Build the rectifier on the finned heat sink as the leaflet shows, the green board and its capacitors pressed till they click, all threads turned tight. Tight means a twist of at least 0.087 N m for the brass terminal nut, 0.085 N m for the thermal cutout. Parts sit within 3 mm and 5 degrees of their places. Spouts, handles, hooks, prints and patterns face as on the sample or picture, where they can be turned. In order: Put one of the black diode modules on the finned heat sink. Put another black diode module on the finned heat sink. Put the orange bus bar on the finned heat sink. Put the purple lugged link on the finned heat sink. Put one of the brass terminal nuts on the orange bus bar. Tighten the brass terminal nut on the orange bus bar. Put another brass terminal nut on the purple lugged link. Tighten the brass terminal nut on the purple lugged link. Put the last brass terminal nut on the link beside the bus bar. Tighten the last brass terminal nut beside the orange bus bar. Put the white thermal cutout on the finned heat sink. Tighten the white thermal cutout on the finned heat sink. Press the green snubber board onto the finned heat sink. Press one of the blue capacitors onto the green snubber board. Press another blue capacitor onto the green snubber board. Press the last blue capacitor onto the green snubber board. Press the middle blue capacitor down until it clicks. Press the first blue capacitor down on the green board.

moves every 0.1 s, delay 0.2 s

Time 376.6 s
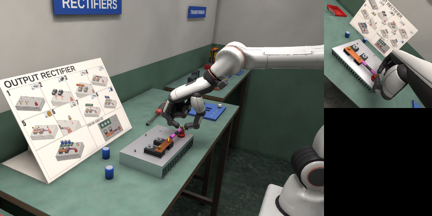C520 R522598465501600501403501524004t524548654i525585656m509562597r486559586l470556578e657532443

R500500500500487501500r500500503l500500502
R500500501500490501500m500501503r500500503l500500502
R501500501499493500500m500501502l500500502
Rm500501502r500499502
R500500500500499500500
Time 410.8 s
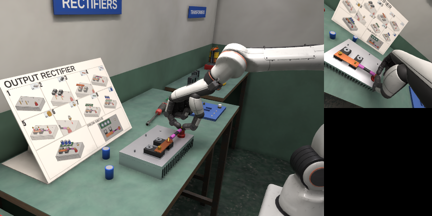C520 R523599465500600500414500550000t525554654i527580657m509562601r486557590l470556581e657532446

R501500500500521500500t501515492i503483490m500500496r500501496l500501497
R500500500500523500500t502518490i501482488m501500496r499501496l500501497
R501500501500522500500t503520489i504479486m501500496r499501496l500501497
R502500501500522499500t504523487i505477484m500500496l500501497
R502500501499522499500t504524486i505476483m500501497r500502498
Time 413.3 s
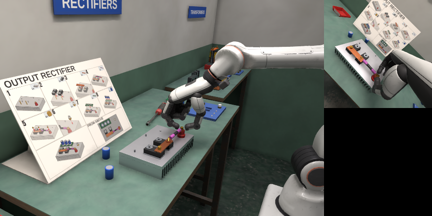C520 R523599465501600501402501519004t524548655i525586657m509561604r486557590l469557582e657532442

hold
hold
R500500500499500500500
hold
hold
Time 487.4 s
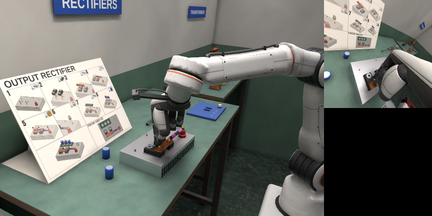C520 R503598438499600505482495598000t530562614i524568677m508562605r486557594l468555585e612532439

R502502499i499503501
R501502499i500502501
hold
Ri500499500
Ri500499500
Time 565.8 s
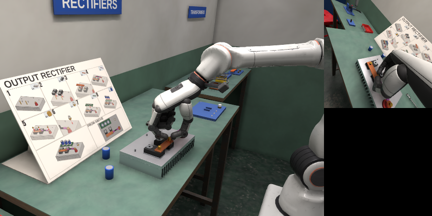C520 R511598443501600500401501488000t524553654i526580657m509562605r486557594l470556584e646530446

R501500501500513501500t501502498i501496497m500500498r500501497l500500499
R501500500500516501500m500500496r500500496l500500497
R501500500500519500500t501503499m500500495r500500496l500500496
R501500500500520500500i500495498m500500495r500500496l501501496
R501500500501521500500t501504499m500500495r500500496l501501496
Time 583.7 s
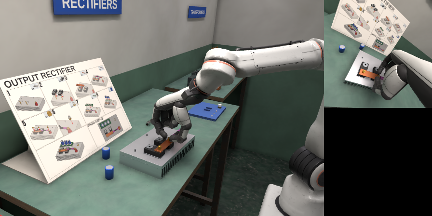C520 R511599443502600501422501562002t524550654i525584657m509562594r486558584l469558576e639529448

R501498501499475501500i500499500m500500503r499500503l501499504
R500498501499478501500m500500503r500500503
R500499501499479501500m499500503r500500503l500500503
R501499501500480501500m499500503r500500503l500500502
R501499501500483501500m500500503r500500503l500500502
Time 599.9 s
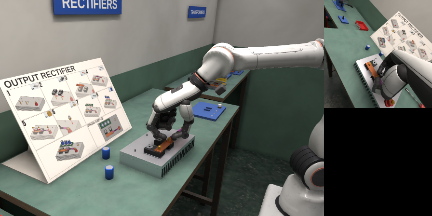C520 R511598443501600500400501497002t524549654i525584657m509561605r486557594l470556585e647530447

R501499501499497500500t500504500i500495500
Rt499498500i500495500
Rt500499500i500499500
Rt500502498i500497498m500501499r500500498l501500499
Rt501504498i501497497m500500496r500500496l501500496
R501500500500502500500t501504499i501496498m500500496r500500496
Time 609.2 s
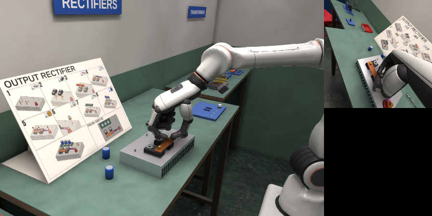C520 R511598443501600500401501489000t524553655i526581657m509562605r486557593l470556584e646530447

R501500501500509501500t500501498i500498498m500500499
R501500501500513500500t501505497i501495497m500500496r500501496l500501497
R501499501500516500500t501503499i501497498m500499495r500500496l501500496
R501499500500518500500t501503499i501496498m500500495r500500496l501501496
R501499500500520500500t501504498i501495497m500500495r500500496l501501497
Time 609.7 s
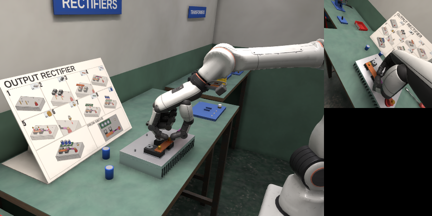C520 R511598443500600500400500504000t524553654i526579657m509562604r486557592l470556584e648530447

R501500500500522500500t501505498i501494497m500500496r500500496l500501497
R501500500500524500500t501506498i501493497m500500496r500501496l500501497
R501500500500527500500t501506497i501493496m500500496r500501496l500501497
R501500500500531500500t501507497i501492496m500500496r500501496l500501497
R501500500500534499500m500501496l500501497
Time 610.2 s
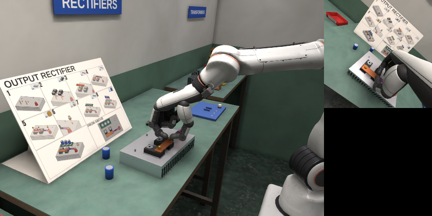C520 R511598443500600499409500541000t524554654i527579657m509562596r486557586l470557577e646530449

R500500500500534499500m500501497r499501497l500501497
R500500500500530499500t501505498i501494497
R500500500500524499500t500502499i500498499m500499501r500500501l500500501
R500500500500515499500t500499500i500501500m500499502
R501500500500501498500i500502500
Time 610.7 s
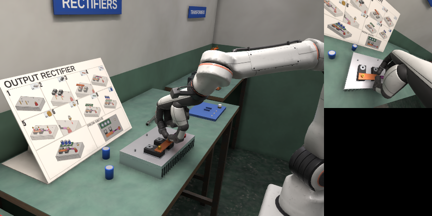C520 R511598443499600499448500585000t524554655i526579657m509563591r486559581l469559573e633529447

R501500500500488498500t501500500i500501500
R501500501500476499500t500499500i500501500
R502499501500467500500t500495500i499504500m500500505r500499503l501498503
R502498501500465501500i499505499m500500508l501498505
R501498501500467501500t500496500m499500509r500499508l500500505
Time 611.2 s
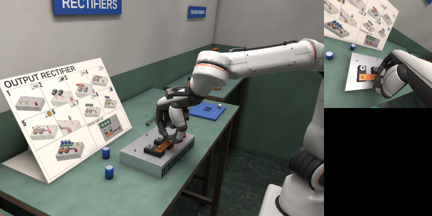C520 R511599443501600500443501582000t524553655i526581657m509562592r486558582l469559575e633529447

R501499501500476501500m499500507l501499506
R501499501499485501500m500500503r500500506l501498504
R501499500499493501500m500500503l501498504
Rr500500502
hold
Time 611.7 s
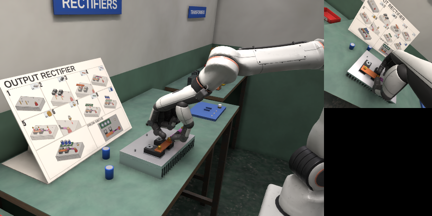C520 R511599443501600500411501545005t524548655i525586657m509561603r486557591l470556583e644530449

Rm500501501
hold
hold
R501499501500496500500
R501499502500491500500
R501500502500487500500
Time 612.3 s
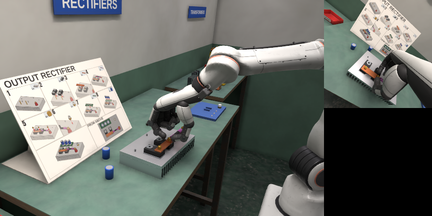C520 R511598443500600500410500543005t524548655i525586657m509562605r486557593l470555585e645530449

R501500501500483500500
R501499501499481500500
R501499501499480501500
R500499501499482501500
R500499501500485501500
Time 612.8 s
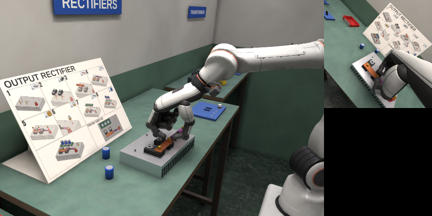C520 R511598443501600500401501515005t524548655i525586657m509562605r486557593l470555585e647530448

R500499501500489500500
R501499500499492500500
R501499501499496500500
hold
hold
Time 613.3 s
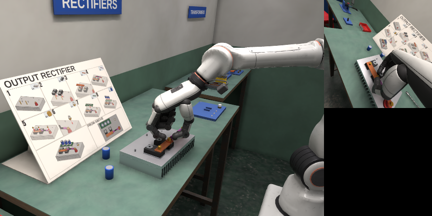C520 R511598443500600500400500492005t524548655i525586657m509562605r486557593l470555585e647530447

R501500500
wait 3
R501500500t500503500i500497500
Rt500505500i500495500
hold
Rt500503500i500495500
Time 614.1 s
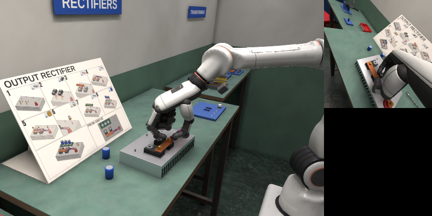C520 R511598443500600500400500492003t524549655i525585657m509562605r486557593l470555585e647530447

Rt500503500i501495500
Rt500503500i501495500
Rt500503500i500499499
R501500500t501503498i501495497
R501500500500502500500m500500498r499501498l500500498
R501500500500510500500t501503498m500500497r499501497l500501497
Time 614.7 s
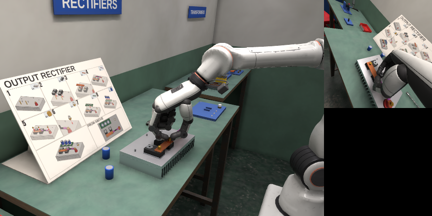C520 R511598443500600500400500492000t524554655i526579658m509562605r486557593l470555585e647530447

R501500500500518500500t501504498i501494498m500500496r500501497
R501500500500521500500t501505498m500500497r500500498l501500498
R501500500500522500500i501493497m500500497r500500498l501500498
R501500500500523500500t501506497
R501500500500523500500t501507497i501492496r500501498
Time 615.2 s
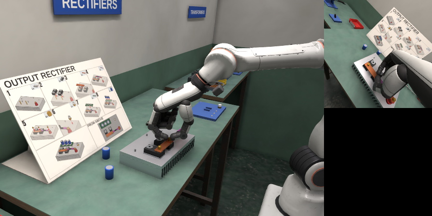C520 R511598443500600500401500513000t524554655i527579657m509562601r486558590l470556582e648530448

R501500500501522500500
R501500500501522500500t501508496i501491495m500500499l500500499
R501500500500522500500
R501500500500521500500t502509495i502490494m500500498r500500499l500500499
R501500500500513499500
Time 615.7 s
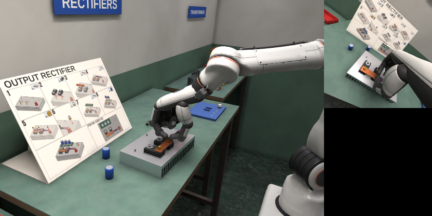C520 R511598443500600500415500553000t524554655i526579657m509562599r486558588l470556580e644529449

Rt502510495i502488494r500500498l501501499
hold
R501500500500500500500t502511494i502487493m500500499l500501499
hold
Rt503513493i503486492m500500499r499501499l500500499
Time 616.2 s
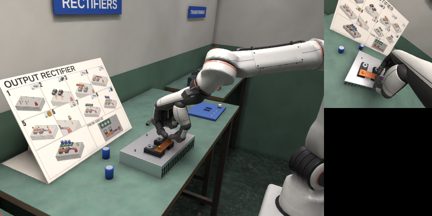C520 R511598443500600500427500569000t524554655i526579657m509562597r486558586l470557578e639529448

R501500500500499500500t502510495i502489494r500501499
R501500500500497500500t500503498i500496498r501500500
R501500500500494500500t500499500i499500500m500500501r500499501l500500501
R501500501500492500500t500498500i500501500
R501500501500490500500t500497500i500503500
R501499501500484500500t500497500i500503500
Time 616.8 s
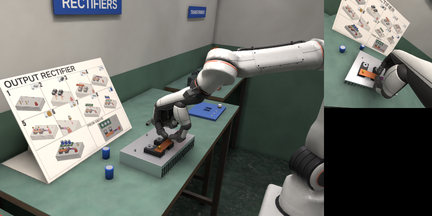C520 R511598443500600500424500565000t524554654i526579657m509562596r487558586l469557577e640529449

R501498501500479500500t500495500i499507500m500500501r500500501l501500501
R501499501500475500500t500497500i499504499m500500503r500500503l501499503
R501499501499474501500m500499505r500498504l501498504
R501499501499475501500t501499500m500499505r500499504l501498504
R500498502500477501500m499500503r500500503l500500503
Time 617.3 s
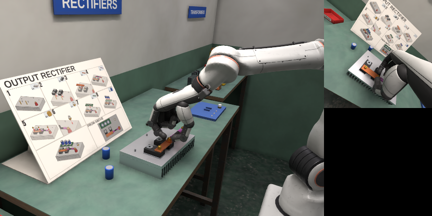C520 R511599443501600501408501538004t524548654i525586657m509562598r486558588l469557579e646530449

R500499501500481501500m499501503r500500503l500500502
R500499501499484501500r500500502
R501499501499488500500
R500498501499492500500i500499500
R501499501499496501500m500500501
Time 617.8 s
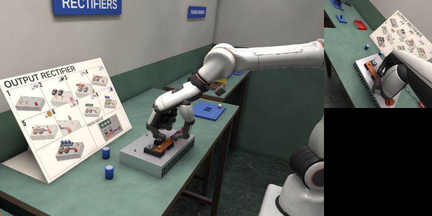C520 R511599443501600501400501499005t525547654i525587657m509561604r486557593l469555584e647530447

hold
R501499501500500500500
hold
hold
hold
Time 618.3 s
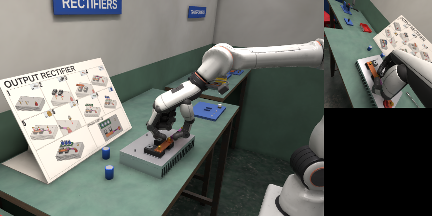C520 R511598443500600500400500491005t525547654i525586657m509561605r486557593l469555584e647530447

R500500500500499500500
Rt500502500i501497500
R500500501500499500500t500505500i501495500
Ri501494500
Ri500494499
Rt500503500i500494499
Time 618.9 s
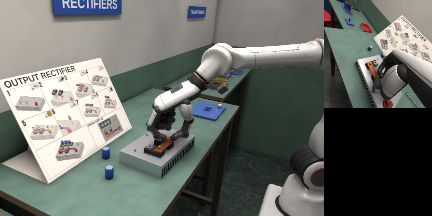C520 R511598443500600500400500490002t525549654i526584657m509561605r486557593l469555584e646530447

Ri500495500
Rt500499500i500499500
R501500500t501508496i502491495m500501498r500501499l501500499
Rt502517491i504483489m500500496r500500496l501501496
Rt503524486i505477484m500500495r500500496
R501500500500501500500m500500495r500500496l501501496
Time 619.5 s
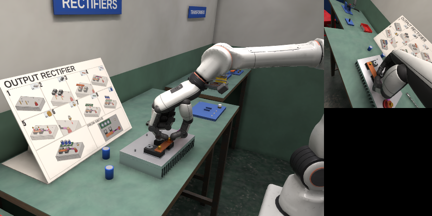C520 R510598443500600500400500490000t525553654i526579657m509561604r486557593l470555584e646530446

R501500500500509500500t504525486i506475484m500500496r500500496l501501497
R501499500500517500500t503525486m500500496r500501496l501501497
R501499500500521500500m500500496r500501496l500501497
R501500500500521500500i506475483m500500496r499501496l500501497
R501500500500521500500m500500496r499501496l500501497
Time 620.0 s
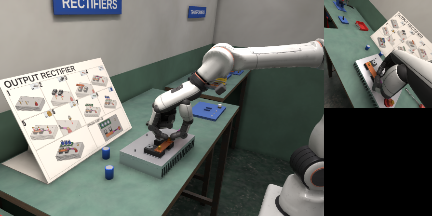C520 R511598443501600500400501503000t525553655i526579658m509562597r486557586l470557578e647530447

R501500500500520501500m500501496r499501497l500501497
R501500500500512501500
Rm500502498r500502498l500501498
hold
hold
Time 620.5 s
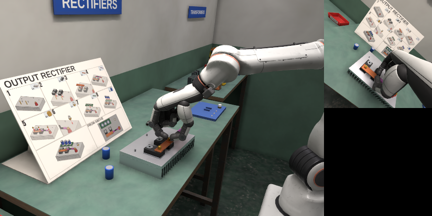C520 R511598443499600499407500536000t525553655i526579658m509563591r486558581l469559574e647530449

R500500500500497499500t501513493i503486492
R500500500500494499500t499500500i500499500m500499501r500499501l500500501
R500500499500492500500t500499500i500501500
R501500500500492500500t500498500i500502500
R501500501500492500500t501497500i500503500
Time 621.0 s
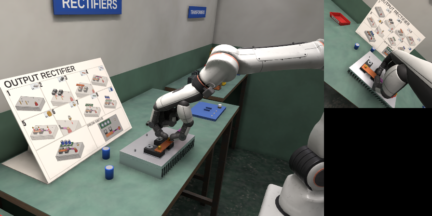C520 R511598443501600500405501532000t525553655i526579658m509564590r486560580l469560573e647530448

R501499501500492501500t500496500i499503500
R501499501500489500500t500495500i499506499m500499505r500499503l500499502
R501499501500485500500t499497500m500500508l501497506
R500499501500484500500i500503499m500500509r500499508l501498504
R500499501499486501500t499500500m500500508r500499506l501498507
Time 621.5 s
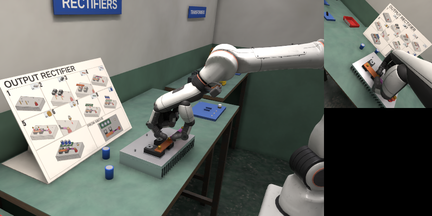C520 R511598443501600500401501515003t525549655i525583657m509563592r486559582l468559574e648530448

R500499501499490501500i500499500m500498505
R501500501500494500500m500499504r500500503l501498504
R501499500500497500500m499500503r500500503l501500502
Rr500500503l501500502
Rr500500503
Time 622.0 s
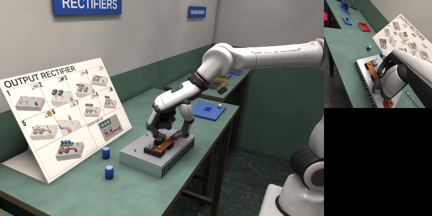C520 R511598443500600500400500493005t524547655i525586657m509561603r486557590l469556583e647530447

hold
hold
R501500500500502500500
R501500500500506500500
R501500500500510500500
R501499501500512500500
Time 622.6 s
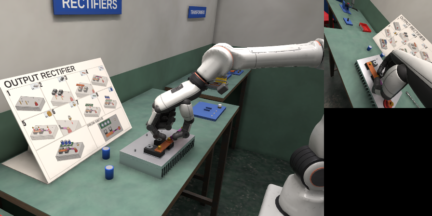C520 R511598443500600500400500493005t524547655i525586657m508561605r486557594l470556585e647530447

R500499501500514500500
R500499500500514500500
R501500500500511500500
R501499500500508500500t500503500i500497500
Rt500505500i500495500
